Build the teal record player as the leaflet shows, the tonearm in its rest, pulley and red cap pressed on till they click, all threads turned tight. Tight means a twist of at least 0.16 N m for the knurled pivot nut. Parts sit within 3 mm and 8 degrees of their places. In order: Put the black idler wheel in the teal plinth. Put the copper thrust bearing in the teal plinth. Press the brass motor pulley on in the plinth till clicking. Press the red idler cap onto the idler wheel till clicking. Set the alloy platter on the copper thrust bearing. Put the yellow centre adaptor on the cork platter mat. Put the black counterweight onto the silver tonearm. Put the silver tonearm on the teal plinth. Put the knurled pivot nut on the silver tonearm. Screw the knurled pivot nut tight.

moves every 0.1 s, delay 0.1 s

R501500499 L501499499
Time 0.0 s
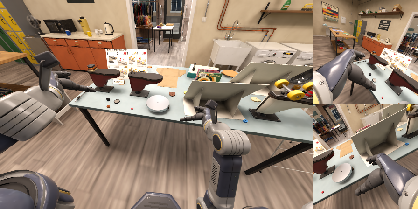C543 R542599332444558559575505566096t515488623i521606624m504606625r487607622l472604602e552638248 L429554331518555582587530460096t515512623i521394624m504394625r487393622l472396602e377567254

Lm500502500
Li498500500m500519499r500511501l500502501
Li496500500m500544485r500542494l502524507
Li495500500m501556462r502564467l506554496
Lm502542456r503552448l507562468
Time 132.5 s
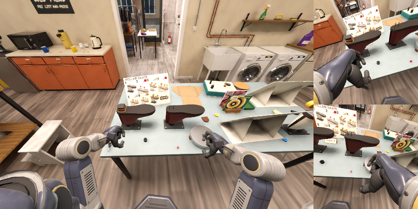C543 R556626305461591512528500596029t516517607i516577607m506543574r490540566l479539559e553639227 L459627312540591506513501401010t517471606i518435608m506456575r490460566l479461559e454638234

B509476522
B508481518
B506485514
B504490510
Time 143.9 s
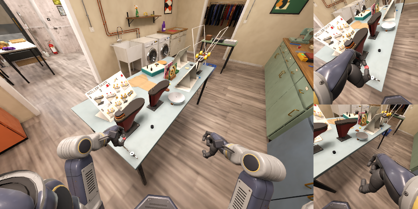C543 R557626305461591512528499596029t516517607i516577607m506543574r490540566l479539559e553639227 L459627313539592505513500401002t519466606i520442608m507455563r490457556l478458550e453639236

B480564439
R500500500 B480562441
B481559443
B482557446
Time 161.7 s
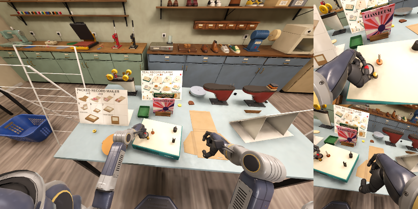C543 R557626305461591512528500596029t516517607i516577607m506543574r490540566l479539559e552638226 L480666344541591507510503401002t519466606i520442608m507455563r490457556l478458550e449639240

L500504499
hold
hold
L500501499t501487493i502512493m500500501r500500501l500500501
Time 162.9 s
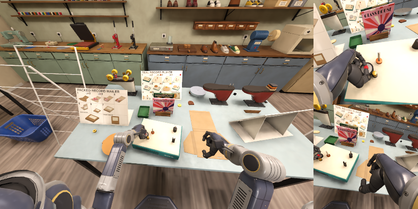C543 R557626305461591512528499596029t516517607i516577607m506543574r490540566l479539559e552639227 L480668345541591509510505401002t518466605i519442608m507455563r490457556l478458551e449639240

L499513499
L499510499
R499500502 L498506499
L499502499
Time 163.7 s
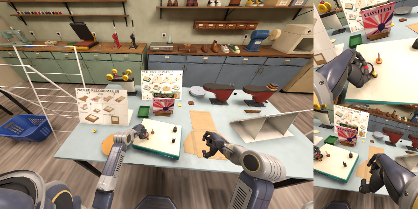C543 R557626305461591512528500596029t516517607i516577607m506543574r490540566l479539559e552639226 L480667344541591507510503401002t517466606i519443609m507455563r490457556l478458551e449639239

hold
hold
L500499498
hold
hold
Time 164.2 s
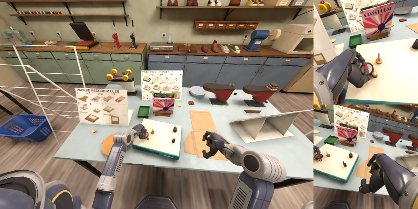C543 R557626304461591512528500596029t516517607i516577607m506543574r490540566l479539559e552638226 L480667344541591507510503401002t517465607i519442609m507455563r490457556l478458551e449639239

hold
Lt502487492i503514491
Lt500498499i500503499
Lt500501500i500499500
Lt500503500i500497500
L500500499t500504500i500496499
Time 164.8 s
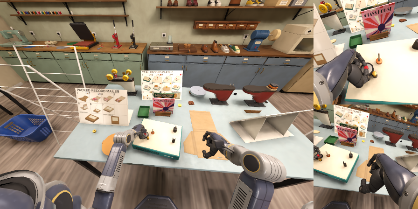C543 R557626304461591512528500596029t516517607i516577607m506543574r490540566l479539559e552638226 L480667344541591507510503401004t517466607i518441609m507455563r490457556l478458551e449639239

Lt501505500i500494499m500500502r500501501l500501501
Lt501502500i500496499m500501506r500500503
Lm500502507r500501504l500501503
L499496499t500499500i500500499m500501507r500503505l501502506
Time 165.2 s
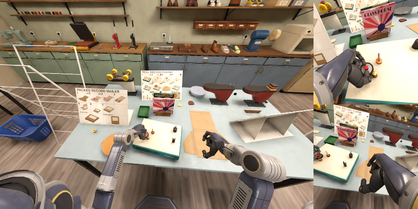C543 R557626305461591512528500596029t516517607i516577607m506543574r490540566l479539559e552638226 L480667344541591507510503401011t517471606i518436608m507456565r490457557l478459552e449639239

L499486499m500500506r500502506
L499474499i500501500r500500504l500500503
L499464499r500499503l500500502
L496459496t500508501i499493500r500500502
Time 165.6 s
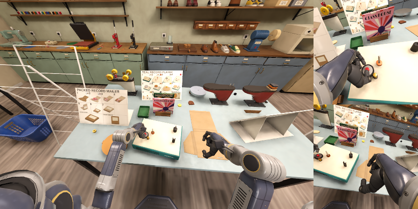C543 R557626305461591512528500596029t516517607i516577607m506543574r490540566l479539559e552639226 L480661344541591507511503401009t517470606i518436608m507457573r490459564l478461558e448639240

L491461487t498513501i498486500l501500501
L485466477499499500500l501500501
L479471468t498507500
L475474463499499500500
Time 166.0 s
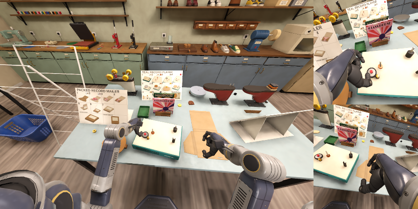C543 R557626305461591512528500596029t516517607i516577607m506543574r490540566l479539559e552638226 L475643337541591507512503401027t516482607i516423608m507456574r490459566l479461559e449639240

L474475461499499500500m500500501
L475476462498499500500t501500500
L476477464
L478480469
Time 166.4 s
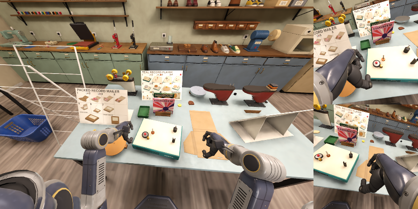C543 R557626305461591512528500596029t516517607i516577607m506543574r490540566l479539559e552639226 L465633323541591507514502401029t515483607i516422608m507457574r490459566l479461559e452639235

L484485476499500500500
L490490484
L495496492499500500500
hold
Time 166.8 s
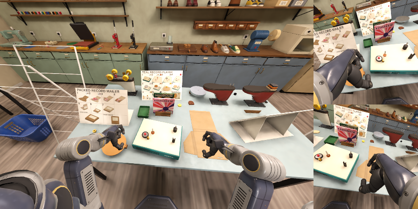C543 R557626305461591512528500596029t516517607i516577607m506543574r490540566l479539559e553639226 L458626313541591507514501401029t516483607i516422608m507456575r490459566l479461559e453639234

hold
hold
hold
B498497502
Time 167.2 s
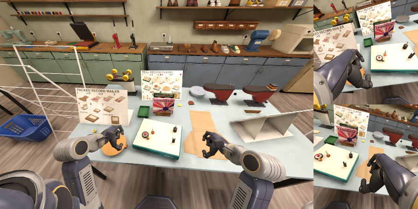C543 R557626305461591512528500596029t516517607i516577607m506543574r490540566l479539559e552639226 L458626312541591506514500401029t516483607i516422608m507456575r490459566l479461559e453639234

B495492505
B492487508
B489482511
B486477514
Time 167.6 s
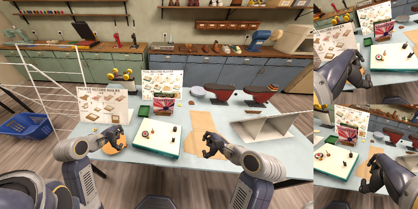C543 R557626304461591512528500596029t516517607i516577607m506543574r490540566l479539559e554638225 L458626312541591506514500401029t516483607i516422608m507456575r490459566l479461559e455638233

B484473516
B482470519
B480466521
B477461524
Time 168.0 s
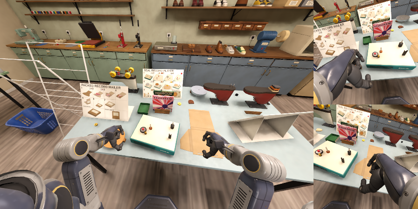C543 R557626305461591512528500596029t516517607i516577607m506543574r490540566l479539559e555638225 L458626312541591506514500401029t516483607i516422608m507456575r490459566l479461559e455639233

B475457526
B473454528
B471451530
B469448532
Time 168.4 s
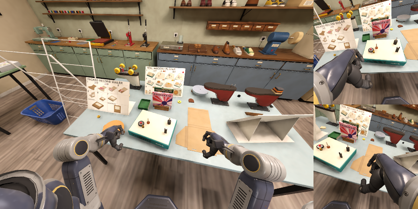C543 R557626305461591512528500596029t516517607i516577607m506543574r490540566l479539559e553638226 L458626312541591506514500401029t516483607i516422608m507456575r490459566l479461559e454639234

B468445533
B467443535
B466441536
B465439537
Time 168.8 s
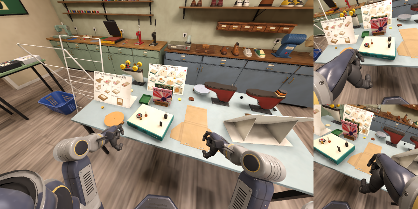C543 R557626305461591512528500596029t516517607i516577607m506543574r490540566l479539559e556639225 L458626312541591506514500401029t516483607i516422608m507456575r490459566l479461559e457639232

L501499499 B464438538
B464437538
B464436538
B463436539
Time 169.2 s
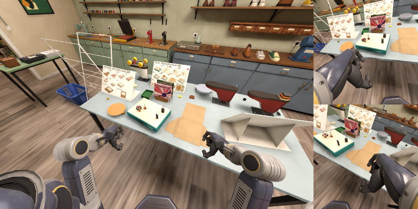C543 R557626305461591512528499596029t516517607i516577607m506543574r490540566l479539559e556639225 L458626312541591506514501401029t516483607i516422608m507456575r490459566l479461559e457639232

B463436539
B464437538
B465438538
B465439537
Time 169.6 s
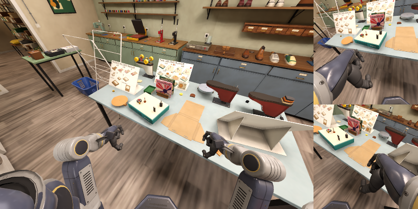C543 R557626305461591512528499596029t516517607i516577607m506543574r490540566l479539559e556639225 L458626312541591506514501401029t516483607i516422608m507456575r490459566l479461559e456639232

B466441536
B467443535
B468445534
B469447532
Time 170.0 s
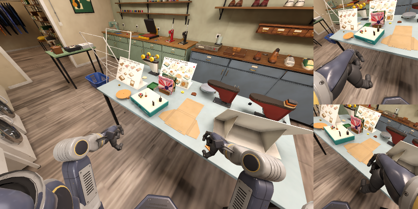C543 R557626305461591512528500596029t516517607i516577607m506543574r490540566l479539559e552639226 L458626312541591506514501401029t516483607i516422608m507456575r490459566l479461559e453639235

B471450530
B473454528
B475458526
B477461524
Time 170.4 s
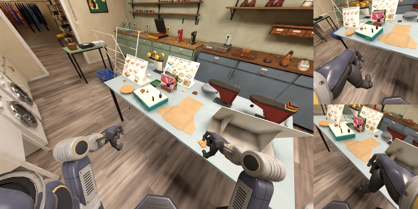C543 R556626305461591512528499596029t516517607i516577607m506543574r490540566l479539559e554639226 L458626312540591506514501401029t516483607i516422608m507456575r490459566l479461559e455639233

B479465522
B481469519
B484473516
B487477514
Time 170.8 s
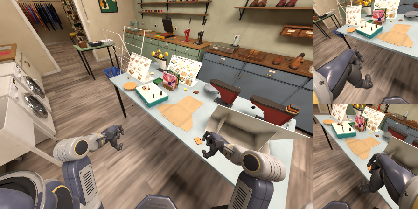C543 R557626305461591512528500596029t516517607i516577607m506543574r490540566l479539559e553639226 L458626312540591506514501401029t516483607i516422608m507456575r490459566l479461559e454639234

B489482511
B492487508
B495492505
B497496503
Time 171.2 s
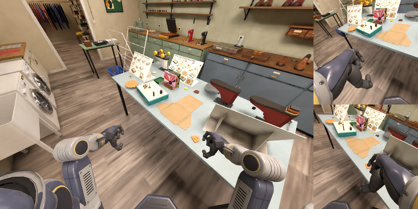C543 R556626305461591512528499596029t516517607i516577607m506543574r490540566l479539559e552639226 L458626312540591506514501401029t516483607i516422608m507456575r490459566l479461559e453639235

B498498502
B497495503
B494490506
B490485509
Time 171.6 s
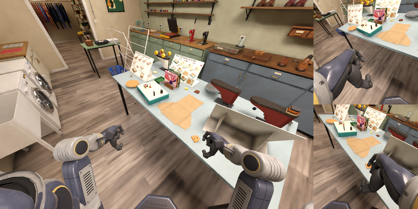C543 R557626305461591512528500596029t516517607i516577607m506543574r490540566l479539559e554638225 L458626312541591506514500401029t516483607i516422608m507456575r490459566l479461559e455639233

B487480512
B485475515
B483471518
B480467521
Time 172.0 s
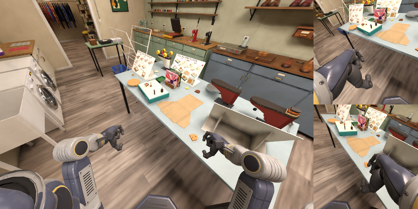C543 R557626304461591512528499596029t516517607i516577607m506543574r490540566l479539559e553638226 L458626312541591506514500401029t516483607i516422608m507456575r490459566l479461559e454639234

B477463523
B475459525
B474456528
B472453530
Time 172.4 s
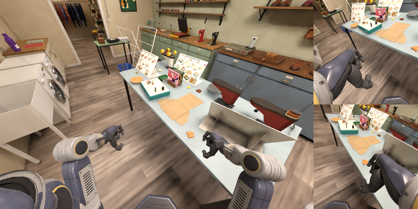C543 R557626304461591512528500596029t516517607i516577607m506543574r490540566l479539559e553638225 L458626312541591506514500401029t516483607i516422608m507456575r490459566l479461559e454639234

B470449531
B468446533
B467444535
B466442536
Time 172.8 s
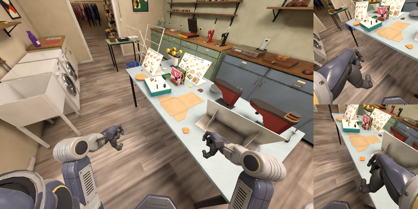C543 R557626305461591512528500596029t516517607i516577607m506543574r490540566l479539559e556638224 L458626312541591506514500401029t516483607i516422608m507456575r490459566l479461559e456639232

B465440537
B463439538
B463438538
B463437538
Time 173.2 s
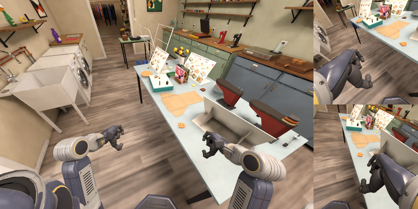C543 R557626305461591512528500596029t516517607i516577607m506543574r490540566l479539559e556639224 L458626312541591506514500401029t516483607i516422608m507456575r490459566l479461559e456639232

B463436539
B463437539
B463437539
B463438538
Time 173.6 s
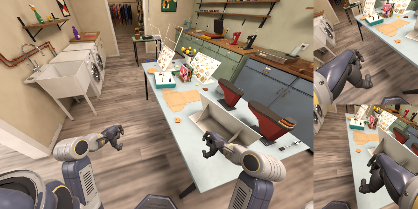C543 R557626305461591512528500596029t516517607i516577607m506543574r490540566l479539559e556639225 L458626312541591506514501401029t516483607i516422608m507456575r490459566l479461559e456639232

B464439538
B465441537
B466442535
B468445534
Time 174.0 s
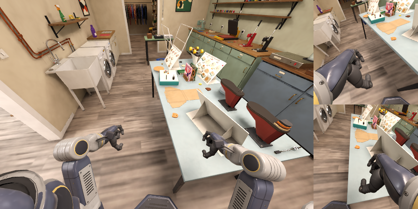C543 R557626305461591512528499596029t516517607i516577607m506543574r490540566l479539559e555639225 L458626312541591506514501401029t516483607i516422608m507456575r490459566l479461559e456639232

B469447533
B470450531
B472454529
B474457527
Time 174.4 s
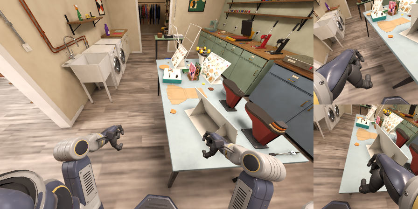C543 R557626305461591512528500596029t516517607i516577607m506543574r490540566l479539559e552639226 L458626312541591506514501401029t516483607i516422608m507456575r490459566l479461559e453639235

B476460524
B478464522
B481469520
B483473517
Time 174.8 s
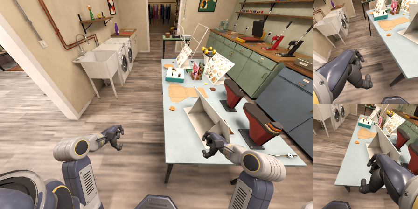C543 R556626305461591512528500596029t516517607i516577607m506543574r490540566l479539559e553639226 L458626312540591506514501401029t516483607i516422608m507456575r490459566l479461559e454639234

B486477514
B489482511
B492487509
B494491506
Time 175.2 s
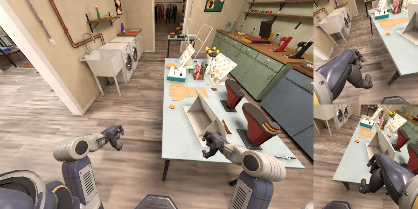C543 R556626305461591512528499596029t516517607i516577607m506543574r490540566l479539559e552639226 L458626312540591506514501401029t516483607i516422608m507456575r490459566l479461559e453639235

hold
B499497500
B500495500
B500490500
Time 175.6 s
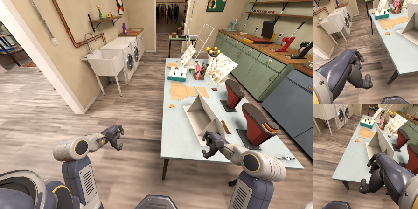C543 R557626305461591512528500596029t516517607i516577607m506543574r490540566l479539559e553639226 L458626312541591506514500401029t516483607i516422608m507456575r490459566l479461559e454639235

B500484500
B500479500
B500474500
B500470500
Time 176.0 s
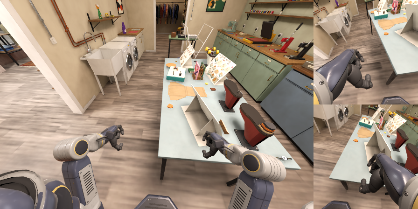C543 R557626305461591512528499596029t516517607i516577607m506543574r490540566l479539559e555639226 L458626312541591506514500401029t516483607i516422608m507456575r490459566l479461559e455639235

B500465500
B500461500
B500457500
B500453500
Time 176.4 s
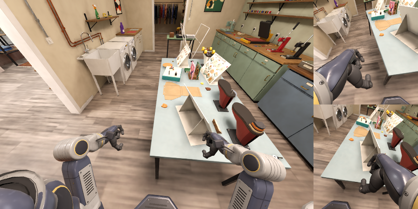C543 R557626305461591512528500596029t516517607i516577607m506543574r490540566l479539559e556639226 L458626312541591506514500401029t516483607i516422608m507456575r490459566l479461559e456639234

B500449500
B500446500
B500443500
B500440500
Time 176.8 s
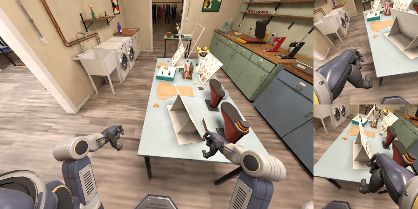C543 R557626305461591512528500596029t516517607i516577607m506543574r490540566l479539559e556639226 L458626312541591506514500401029t516483607i516422608m507456575r490459566l479461559e457639234

B500437500
B500435500
B500433500
B500431500
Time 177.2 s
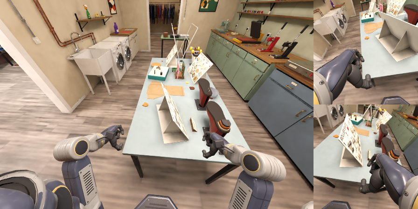C543 R557626305461591512528500596029t516517607i516577607m506543574r490540566l479539559e556639226 L458626312541591506514500401029t516483607i516422608m507456575r490459566l479461559e457639234

B500430500
B500429500
B500428500
B500428500
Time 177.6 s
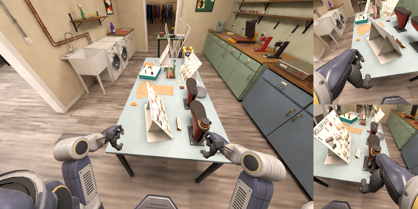C543 R557626305461591512528500596029t516517607i516577607m506543574r490540566l479539559e557639226 L458626312541591506514500401029t516483607i516422608m507456575r490459566l479461559e457639234

B500428500
B500429500
B500430500
B500431500
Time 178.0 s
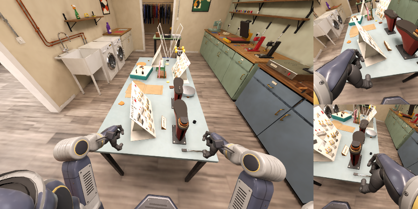C543 R557626305461591512528500596029t516517607i516577607m506543574r490540566l479539559e556639226 L458626312541591506514500401029t516483607i516422608m507456575r490459566l479461559e457639234

B501432500
B501434500
B500436500
B500439500
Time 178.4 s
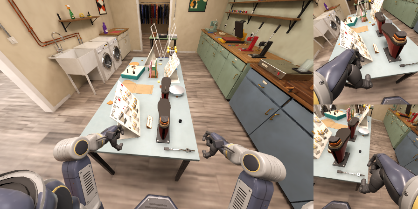C543 R557626305461591512528500596029t516517607i516577607m506543574r490540566l479539559e556639226 L458626312540591506514500401029t516483607i516422608m507456575r490459566l479461559e456639234

B500442500
B500445500
B500448501
B500452501
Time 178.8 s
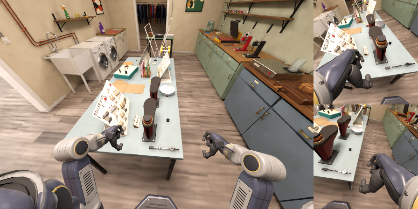C543 R557626305461591512528500596029t516517607i516577607m506543574r490540566l479539559e555639226 L458626312540591506514500401029t516483607i516422608m507456575r490459566l479461559e456639235

B500456500
B500460499
B500464500
B500469500
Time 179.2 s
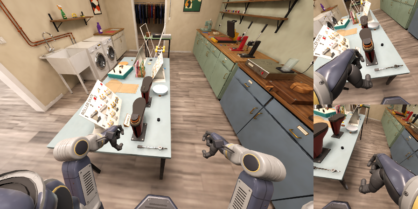C543 R556626305461591512528500596029t516517607i516577607m506543574r490540566l479539559e554639226 L458626312540591506514500401029t516483607i516422608m507456575r490459566l479461559e454639234

B500474500
B500478500
B500483500
B500488500
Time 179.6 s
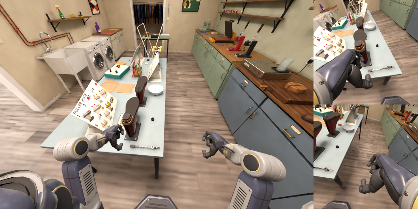C543 R556626305461591512528500596029t516517607i516577607m506543574r490540566l479539559e552639226 L458626312540591506514500401029t516483607i516422608m507456575r490459566l479461559e453639235

B500493500
hold
B501498502
B503495505
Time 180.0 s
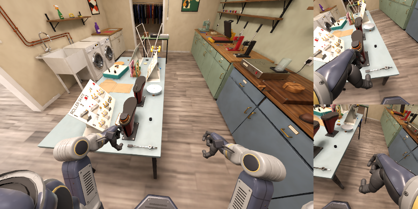C543 R557626305461591512528500596029t516517607i516577607m506543574r490540566l479539559e552639226 L458626312540591506514500401029t516483607i516422608m507456575r490459566l479461559e453639235

B504490508
B506487510
B508483513
B510480516
